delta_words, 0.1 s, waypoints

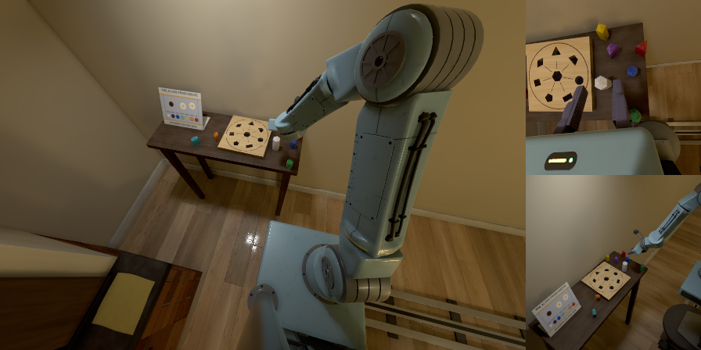R 105 527 528, 10 73 68, 99 0 -14, 39. Camera 699, 0 87 50, 100 0 0

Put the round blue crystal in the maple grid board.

R right 49 down 67 away 13 tipnear 2 ccw 2
